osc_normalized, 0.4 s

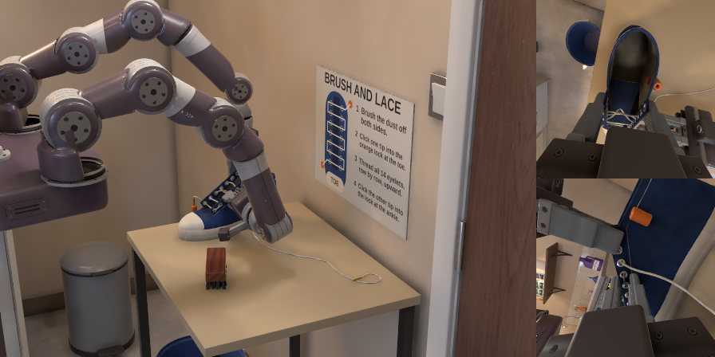R 479 -51 93, 8 99 -8, 53 -11 -84, 14. L 530 -6 131, 0 0 -100, -3 -100 0, 57. Base. Camera -353 -1557 782, 50 80 -35, 85 -53 -1

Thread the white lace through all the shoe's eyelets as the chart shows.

[0.000, 0.000, 0.000, 0.000, 0.000, 0.000, 1.00, 0.000, 0.000, 0.000, 0.000, 0.000, 0.000, 0.00, 0.000, 0.000, 0.000]
